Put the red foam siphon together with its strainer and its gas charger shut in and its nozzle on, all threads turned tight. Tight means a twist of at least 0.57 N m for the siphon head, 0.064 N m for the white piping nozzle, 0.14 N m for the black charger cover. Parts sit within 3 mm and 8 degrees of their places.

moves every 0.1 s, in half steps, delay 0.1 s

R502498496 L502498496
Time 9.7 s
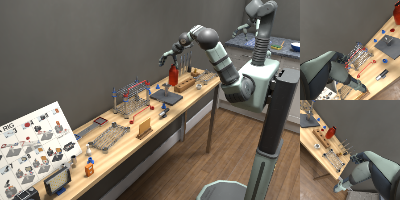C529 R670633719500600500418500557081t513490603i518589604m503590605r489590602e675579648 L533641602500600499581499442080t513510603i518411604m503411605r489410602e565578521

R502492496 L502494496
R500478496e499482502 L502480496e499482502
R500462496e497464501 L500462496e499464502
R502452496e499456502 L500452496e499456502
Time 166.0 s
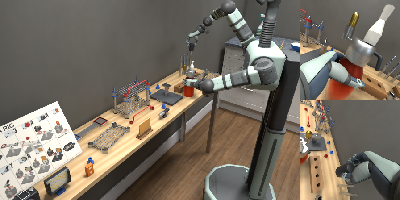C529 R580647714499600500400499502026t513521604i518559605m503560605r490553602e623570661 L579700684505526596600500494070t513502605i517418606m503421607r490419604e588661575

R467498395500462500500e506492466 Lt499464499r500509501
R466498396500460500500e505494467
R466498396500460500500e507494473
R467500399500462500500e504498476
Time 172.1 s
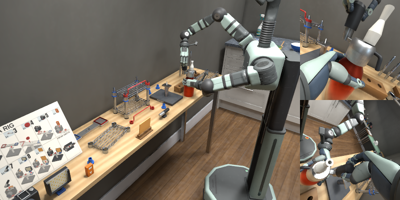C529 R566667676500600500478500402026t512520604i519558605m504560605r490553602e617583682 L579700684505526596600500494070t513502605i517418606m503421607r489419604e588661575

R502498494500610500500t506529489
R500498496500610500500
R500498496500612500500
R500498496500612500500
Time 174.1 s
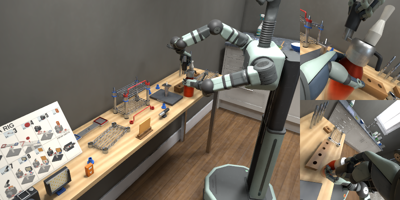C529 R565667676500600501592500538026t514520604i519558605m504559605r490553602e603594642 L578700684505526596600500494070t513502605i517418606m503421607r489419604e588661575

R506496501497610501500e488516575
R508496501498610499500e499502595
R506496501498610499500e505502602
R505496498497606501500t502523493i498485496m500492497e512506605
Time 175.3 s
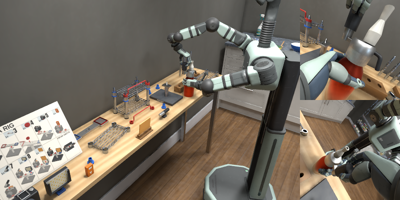C529 R565667676500600500596500472033t515517605i519562606m504562606r490557602e603595661 L579700684506526596600500494070t513502605i517418606m503421607r491419604e588661575

R501498498503394499500t498495500i499505500m500504500r500509500
R501500498503396499500t498499500i499501500
R503500497502424501500i499499500
R503498497502466501500
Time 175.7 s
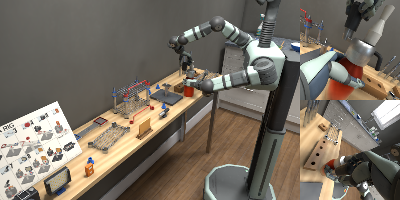C529 R565667676500600500589500546045t513511605i518568606m504568606r490567602e606589643 L579700684506526596600500494070t513502605i517418606m503421607r491419604e588661575

R502498501500492500500
hold
hold
hold
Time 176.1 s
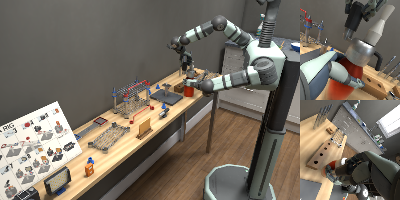C529 R565667676500600500585500553044t513511605i518568606m504568606r490567602e607588640 L579700684506526596600500494070t513502605i517418606m503421607r491419604e588661575

hold
hold
Re489514506 Lr500508501
hold
R503500497e486522507
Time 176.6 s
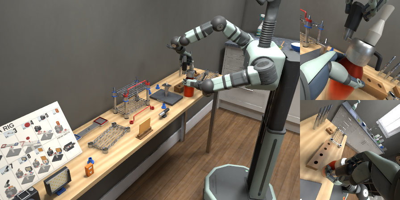C529 R565667676500600500585500552044t513511605i518568606m504568606r490567602e606588641 L579700684506526596600500494070t513502605i517418606m503421607r490418604e588661575

Re485526505
R503500497e484528502
Re484528502
R503500497500494500500e488522502
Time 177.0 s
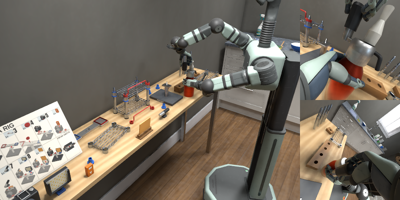C529 R565667676500600500585500553044t513511605i518568606m504568606r490567602e604592642 L579700684506526596600500494070t513502605i517418606m503421607r490418604e588661575

R503500497500472500500e503494508
R504498502502444501500
R504496502502416501500
R503498499502398501500
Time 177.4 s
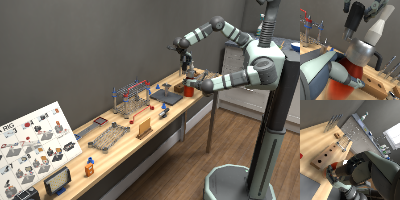C529 R565667676500600500559500581044t513511605i518568606m504568606r490567602e608585646 L579700684505526596600500494070t513502605i517418606m503421607r490418604e588661575

R501498498502392501500
R500498500502390501500
R500498500502390501500
R501498498502390501500e551458548
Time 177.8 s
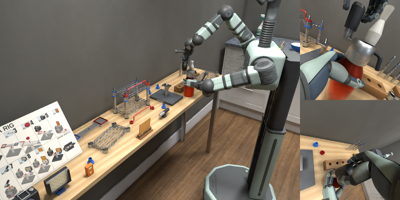C529 R565667676500600500492500600044t513511605i518568606m504568606r490567602e617574649 L579700684506526596600500494070t513502605i517418606m503421607r490418604e588661575

R501498498503390499500
R500500500503390499500
R501500498500392500500
R503498499500394500500
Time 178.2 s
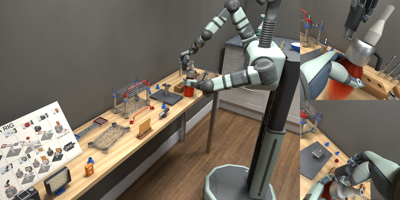C529 R565667675500600500416500555044t512511605i518568606m504568606r490567602e631565667 L579700684506526596600500494070t513502605i517418606m503421607r490418604e588661575

R503498499503396499500
R503500499503394499500
R501500498501392498500
R501498498500390500500
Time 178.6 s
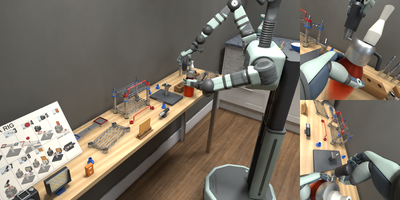C529 R565667675500600500402500481044t512511605i518568606m504568606r490567602e640570690 L579700684505526596600500494070t513502605i517418606m503421607r490418604e588661575

R503498497502388501500
R503498497502388501500
R502498496502388501500
R503498497501388498500
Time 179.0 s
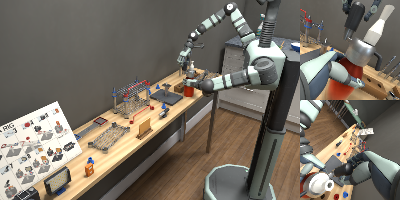C529 R565667676499600500447500415044t512511605i518568606m504568606r490567602e635578696 L579700684505526596600500494070t513502605i517418606m503421607r490419604e588661575

R504498495501390498500
R506500496501390498500
R505500498503390499500
R503498497503390499500
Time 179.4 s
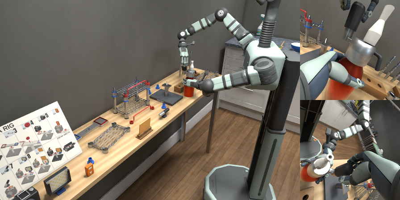C529 R565667676499600500526500403044t512511605i518568606m504568606r490567602e620587691 L579700684505526596600500494070t513502605i517418606m503421607r490419604e588661575

R503498497501390498500
R505498498501390498500
R504498500503390499500e451526436
R503498499503394499500t500502500i500498500m499498500r500498500
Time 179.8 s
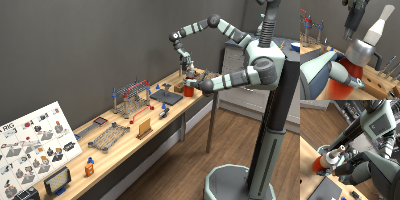C529 R565667676499600500583501445044t512511605i518568606m504568606r490567602e610594684 L579700684505526596600500494070t513502605i517418606m503421607r490419604e588661575

R503498497503412499500t500505500i500495500m499494500r500495500 Lt500464499r499508501
R503500497503436499500t500505500i500495500
R503498499500464500500t500505500i500494500m500494500r500495500
Rt500505500i500494500m500494500r500495500
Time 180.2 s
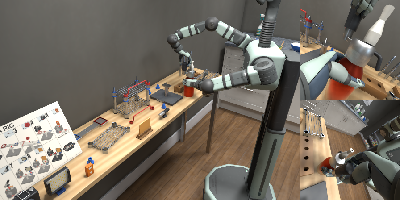C529 R565667676500600500600500500035t513515605i518563606m503562606r490563602e604595670 L579700684506526596600500494069t513502605i517418606m503421607r489418604e588661575

Rt500505500i500496500m500494500r500495500
Rt500502499i500499499m500499499r500494500
R503500499500506500500t501512497i500492498m501496498r500494500
R503500497500526500500t502523493i500486496m501493497
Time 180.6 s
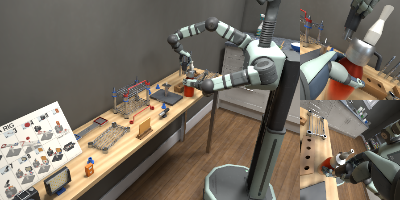C529 R565667676500600500600500502030t513518605i518561606m503559606r490556602e604595669 L579700684506526596600500494070t514502605i517418606m503421607r489419604e588661575

R503500497500550500500t503531488i499481494m501490496
R503498499499576502500t504530489
R504498500499598502500i499481494m500489496
R505498498499606502500
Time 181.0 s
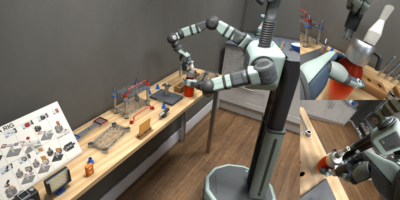C529 R565667676499600500591501460027t512520604i517560605m504559605r490553602e606595677 L579700684505526596600500494070t514502605i517418606m503421607r489419604e588661575

R503498497499608502500
R502498496497606501500
R502498496497606501500
R502498496499608502500e567464542
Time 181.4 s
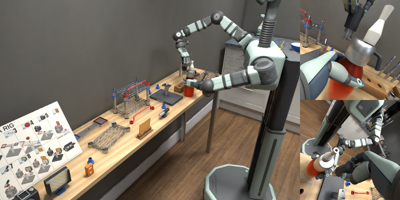C529 R565667676500600500526500403026t512520604i518559605m503559605r490553602e620587692 L579700684505526596600500494069t514502605i517418606m503421607r489419604e588661575

R502498494500608500500
R502498494499606502500
R500498496499606502500
R499500497499608502500
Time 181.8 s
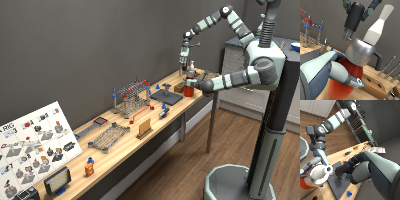C529 R565667676500600500449500414026t512520604i518559605m503559605r490553602e635579697 L579700684505526596600500494069t514502605i517418606m503421607r489419604e588661575

R499500497499608502500
R499498497499608502500
R497498497499608502500 Lt498464499i500514502r501508501
R497498497499606502500
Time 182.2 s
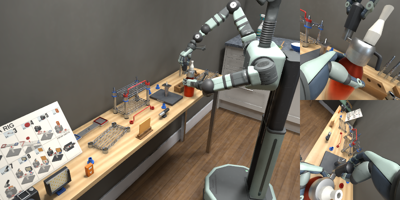C529 R565667675500600500403500477026t512520604i518559605m503559605r490553602e641571691 L579700684506526596600500494069t514502605i517418606m503421607r489419604e588661575

R496498498499604502500t506529489e463468413
R496498498499602502500
R498498499499604502500
R501498498499606502500
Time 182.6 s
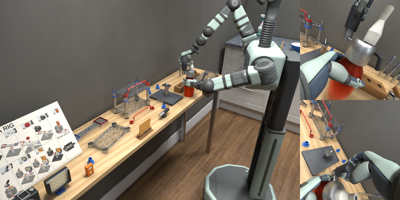C529 R565667676500600500413500550026t514520604i518559605m503558605r490553602e632565670 L579700684506526596600499494069t514502605i518418606m503421607r490419604e588661575

R501498498499608502500
R500498500499610502500
R500498500499610502500
R500498500499610502500
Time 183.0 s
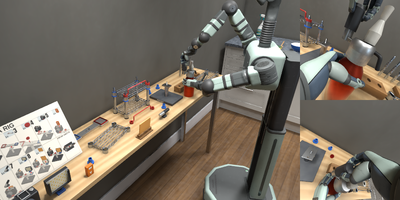C529 R565667676500600500474500597026t514520604i518559605m503558605r490553602e621571652 L579700684506526596600499494069t514502605i518418606m503421607r490419604e588661575

R503498499499610502500
R503500499497610501500
R503500499498610499500
R504500500498610499500
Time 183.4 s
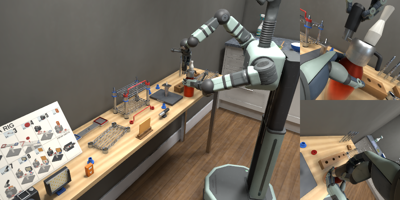C529 R565667676499600500543500591026t514520604i518560605m503558605r490553602e612580648 L579700684506526596600499494069t514502605i518418606m503421607r490419604e588661575

R503500499497610501500t503529489m501491497e451592473
R501500498497610503500e458584480
R502500496497608503500e471558512
R504500500496608500500e482528553
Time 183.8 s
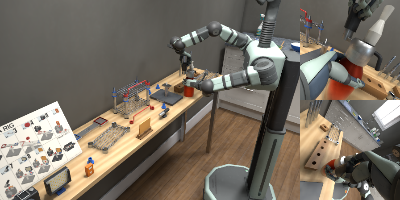C529 R565668675499600501597501522026t513520604i518560605m504559605r490553602e601599644 L579700683506526596600499494069t514502605i518418606m503421607r490419604e588661575

R506498502496604498500e490510574
R506498502498572499500
R505498498500530500500
R504498495500508500500t502524492i499484496m500492498e493518497
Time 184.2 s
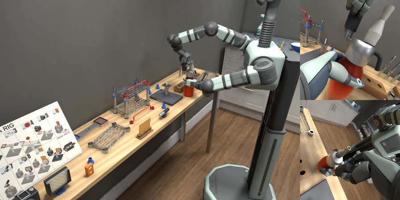C529 R565668676500600500596500471026t514520604i518559605m504558605r490553602e600599654 L579700684505526596600500494069t513502605i518418606m503421607r490418604e588661575

R502498494500510500500t501509498i500494499m500497499e493518501
R502498496499516502500t500499500i500501500m500501500e498506514
R504500500499494502500r500501500
R504500500500460500500r500502500
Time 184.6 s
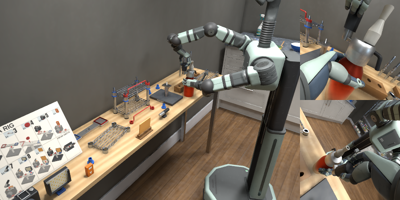C529 R565668676499600500593501465030t513518604i518561606m504560606r490553602e599600655 L579700684505526596600500494069t513502605i518418606m503421607r490418604e588661575

R503498497503426499500t500500499i500501500m500501500
R502498496503406499500t500498500i500502500m500503500r500503500
R502498496502396501500t499493500i500506500m500507500r500508500
R503498499502394501500t499492500i500507500m500507500r500511500
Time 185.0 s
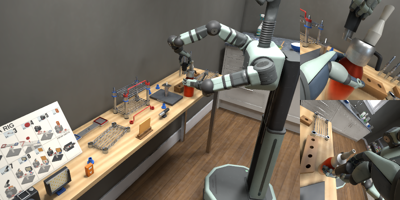C529 R565668676500600500595500530036t514515604i518564605m504563606r490557602e603594645 L579700684506526596600500494069t513502605i518418606m503421607r490418604e588661575

R504498500502396501500t499495500m500504500r500510500
R502498501502396501500t500499500i500502500e539446484
R502498501502394501500i500499500e540446504
R502498501503394499500t500501500e539446525
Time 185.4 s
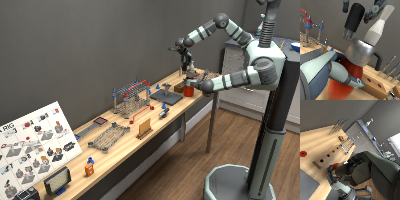C529 R565668676500600499546501589044t513511604i518569605m504567606r490567602e612581641 L579700684506526596600500494069t513502605i518418606m503421607r490418604e588661575

R500498500503396499500
R499496502502396501500
R500498500502394501500
R501498498502394501500e545462547
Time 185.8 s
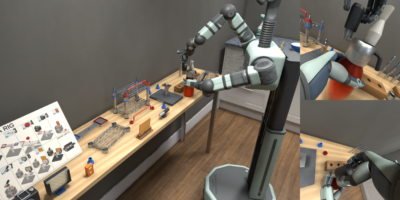C529 R565668676500600500470500595043t513511604i518568606m504567606r490567602e623570646 L579700684506526596600500494069t513502605i518418606m503421607r490418604e588661575

R503498499502394501500
R502498501500394500500
R503500499501394498500
R503500499503394499500
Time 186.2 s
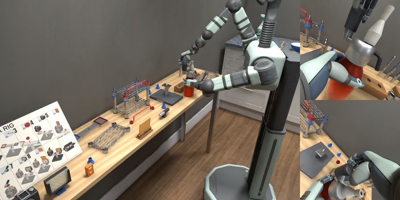C529 R565668675500600500412500547043t513511604i518568606m504567606r490567602e632564664 L579700684505526596600500494069t513502605i518418606m503421607r490418604e588661575

R503500499502394501500 Lt500464499i498514502r500508501
R503498499500394500500
R503498499501394498500
R501498498503392499500
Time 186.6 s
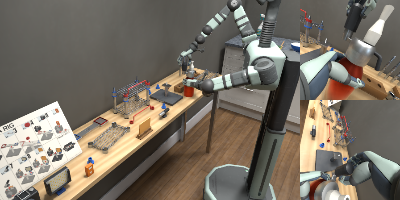C529 R565668675500600499402500481043t513511604i518568606m504567606r490567602e638567682 L579700684505526596600500494070t513502605i517418606m503421607r490418604e588661575

R502498496502392501500
R502498496502394501500
R503498497500394500500
R503500497501394498500
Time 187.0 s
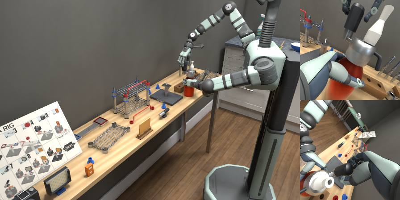C529 R565667676499600500444500417043t513511604i518568606m504567606r490567602e635575692 L579700684506526596600500494070t513502605i517418606m503421607r490418604e588661575

R503500497503394499500
R503500497503394499500
R503498497501394498500
R503498499501396498500
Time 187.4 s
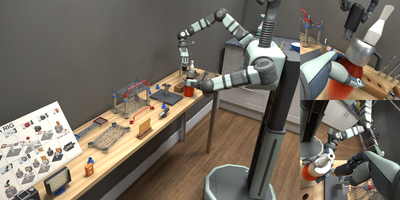C529 R565668676499600500519501402043t513511604i518568606m504567606r490567602e622585691 L579700684505526596600500494070t513502605i517418606m503421607r490418604e588661575

R503498499501396498500
R503498497503396499500
R503500497503396499500
R503498497503396499500t500501500i500498500m500498500r500498500e462522441
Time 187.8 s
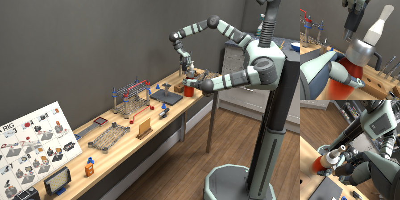C529 R565667676499600500583501444043t513511604i518568606m504567606r490567602e610595684 L579700684505526596600500494070t514502605i517418606m503421607r490418604e588661575

R503498499503412499500t500505500i500495500m500495500r500495500
R503498499503434499500i500495500m500495500r500495500e480506450
R503500499501462498500t500505500i500494500m500494500r500495500
R503498497500486500500t500504500i500494500m500494500r500495500
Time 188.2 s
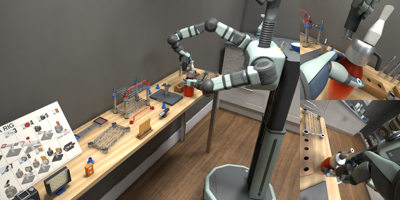C529 R565667676500600500600500500035t513515604i518563606m504563606r490563602e604597673 L579700684505526596600500494070t514502605i517418606m503421607r490418604e588661575

Rt500504500i500494500m500494500r500494500
Rt499500500i500494499m500499499r500494500
R503500499500504500500t500509498i499494498m500497498r500495500
R503500497500522500500t501521494i499489496m500494497
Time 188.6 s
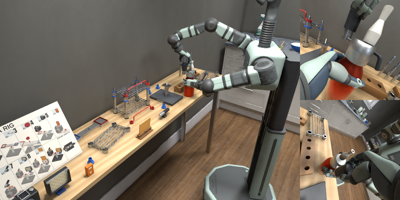C529 R565667676500600500600500501029t513517604i518558605m503559605r490555602e603597671 L579700684505526596600500494070t514502605i517418606m503421607r490419604e588661575

R503500497500548500500t502525493i499488497m500493498
R503498497499576502500t503521494i499489497
R505498498499596502500r500499500
R506498496497606501500i499488497m500492498
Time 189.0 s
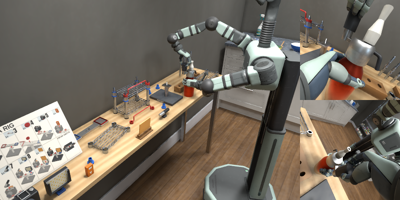C529 R565668676499600500592501461027t512519604i518558605m503559605r490554602e606596677 L579700684505526596600500495070t514502605i517418606m503421607r490419604e588661575

R504498495497606501500
R502498494499606502500 Lt498464499i500515502r501507501
R503500493500608500500
R503500493500608500500
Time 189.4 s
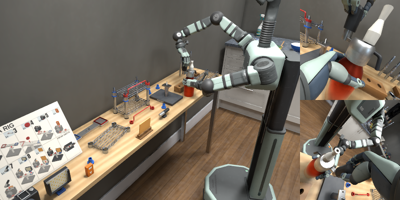C529 R566668676500600500527500404027t513519604i517558605m503559605r490553602e619587690 L579700684505526596600500494069t514502605i517418606m503421607r490418604e588661575

R500498496499606502500
R500500496499606502500t502521493i500487496e565458521
R500500496499608502500t501520495
R500500496499608502500
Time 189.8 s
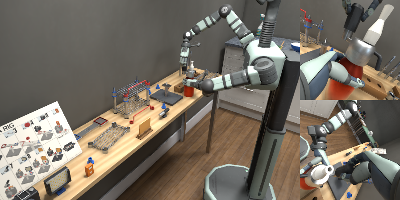C529 R566668675500600500450500413026t513519604i518558605m503559605r490553602e633577694 L579700684506526596600500494069t514502605i518419606m503421607r490418604e588661575

R499500497499608502500t502523493i499486496m501491497
R497500497499606502500t503526491i499485496
R496500498501606503500t503525492i499486496
R496500498501606503500t503520495i499488497m500492498
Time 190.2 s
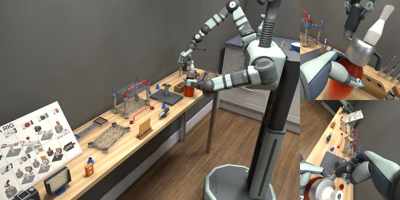C529 R566668675500600500403500474026t512520604i518558605m503559605r490553602e639569687 L579700684506526596600500494069t514502605i518419606m503421607r490418604e588661575

R496500498499606502500
R497500501497604501500t503523493i499486496m500491497
R499500502499604502500
R499500502499606502500t502522493i500486496
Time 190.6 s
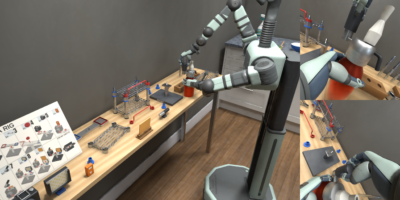C529 R565668675500600500408500540026t513520604i517558605m503559606r490553602e634565671 L579700684506526596600500494069t514502605i518419606m503421607r490418604e588661575

R500500500499608502500t502525492i500484495m501490497
R501500503499610502500t502526491
R503500503499610502500t502519494i499488496m501492497
R504500502499608502500t502520494i499487496
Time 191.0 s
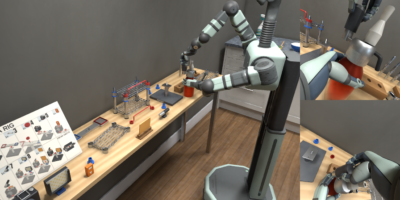C529 R565668675500600500464500593026t513520604i518558605m503559606r490553602e624568650 L579700684506526596600500494069t513502605i518419606m503421607r490418604e588661575

R504500502499608502500t502522493m500491497
R506500502497608501500t502520494i499488496m500492497
R506500501497608501500t502521494
R507500499497608501500t502520494i499488497
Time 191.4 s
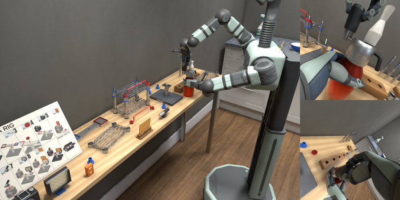C529 R565668676499600500551500586026t513519604i518557605m503559605r490553602e610583644 L578700684505526596600500495069t513502605i518419606m503421607r490418604e588661575

R507502499498608499500t503523493i499487496
R505502498498606499500t503526491i499485495m501491497
R504502495497606501500t503528490i499484495m501490497e467566512
R506500496497606501500i499483495e482530549 Lt500464499r500507501
